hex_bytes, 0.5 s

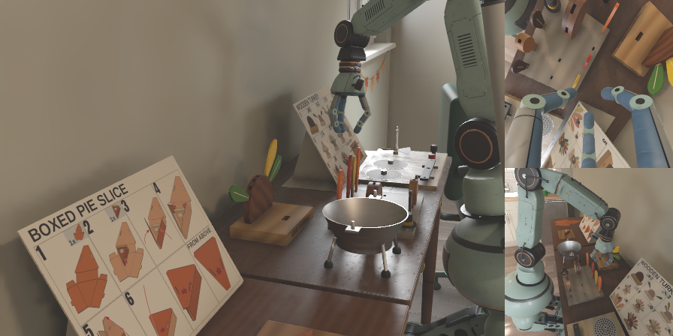R 246 337 1508, -8 98 -19, -93 -1 37, 44, tips 0 -30 146, 26 15 146, -26 15 147. Base. Camera 560, -1 28 96, 100 3 0

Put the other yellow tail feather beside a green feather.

7C17679077FC7CA7FAB19800800800800800800800800800800800800
